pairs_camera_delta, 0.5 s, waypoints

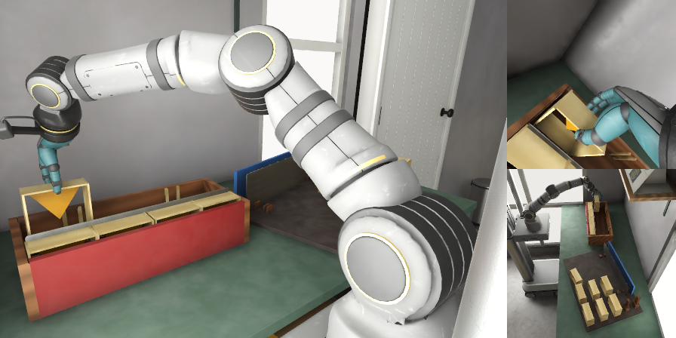R -373 28 629, -2 96 29, -61 -24 75, 38, tips 13 14 104, 20 65 105, 6 66 105. Base. Camera 428, 2 -95 -30

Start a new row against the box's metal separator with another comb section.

position x=-10 y=+66 z=+18 rotation rx=-3.8 ry=+0.8 rz=-2.7 grip=-15 thumb thumb_x=+1 thumb_y=+6 thumb_z=-1 index index_x=+0 index_y=-4 index_z=+0 middle middle_x=+0 middle_y=-2 middle_z=+0 | base forward=+0 left=+0 turn_left=+0.0
